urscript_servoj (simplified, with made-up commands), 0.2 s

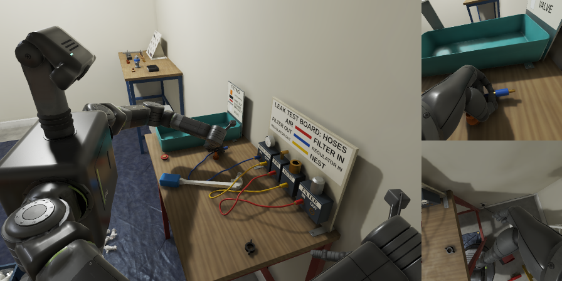R joints 90 50 -73 66 96 -87 56, 571 -304 1053, -30 62 -72, 74 -32 -59, 96, tips 15 -12 123, 21 106 124, 4 106 125, -13 107 122, -28 104 102. L joints 58 57 -71 93 32 -101 156, 498 475 857, 41 18 -89, 41 -91 0, 0, tips 18 -39 105, 19 -50 107, 7 -45 63, -10 -42 57, -22 -42 51. Torso joints 303. Base. Camera 258 -570 1549, 15 85 -51, 98 -18 0
right: servoj([1.5718, 0.8668, -1.2718, 1.1491, 1.6759, -1.5192, 0.9773])
right: rq_move(0)
right: set_thumb([0.015, -0.012, 0.123])
right: set_index([0.021, 0.106, 0.124])
right: set_middle([0.004, 0.106, 0.125])
right: set_ring([-0.013, 0.107, 0.122])
right: set_little([-0.028, 0.104, 0.102])
left: servoj([1.0046, 0.9977, -1.2305, 1.6157, 0.5538, -1.7673, 2.7275])
left: rq_move(255)
left: set_thumb([0.018, -0.039, 0.105])
left: set_index([0.019, -0.050, 0.107])
left: set_middle([0.007, -0.045, 0.063])
left: set_ring([-0.010, -0.042, 0.057])
left: set_little([-0.022, -0.042, 0.051])
set_torso([0.303])
set_base([0.000, 0.000, 0.0000])

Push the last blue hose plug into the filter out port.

left: servoj([1.0554, 1.0193, -1.2302, 1.6497, 0.5828, -1.8072, 2.7053])
left: set_thumb([0.019, -0.047, 0.101])
left: set_index([0.021, -0.042, 0.102])
left: set_middle([0.007, -0.045, 0.062])
left: set_ring([-0.010, -0.042, 0.055])
set_base([0.000, 0.000, 0.0001])
